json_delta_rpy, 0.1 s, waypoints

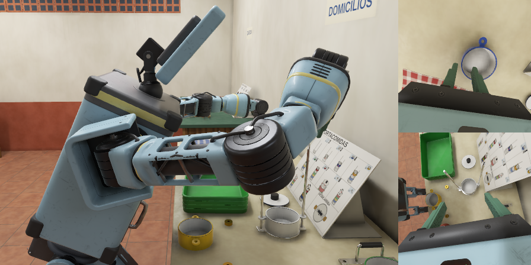R 514 -140 368, 0 53 -85, 100 0 0, 90. L 620 585 108, 14 2 -99, 16 -99 0, 32. Base. Camera 189 -928 580, 7 97 -25, 100 -7 0

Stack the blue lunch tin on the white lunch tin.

{"right": {"position": {"x": 0.4, "y": 0.5, "z": -0.6}}, "left": {"position": {"x": 0.2, "y": 2.0, "z": -4.2}}, "base": {"forward": -0.3, "left": 0.0, "turn_left": 0.0}}
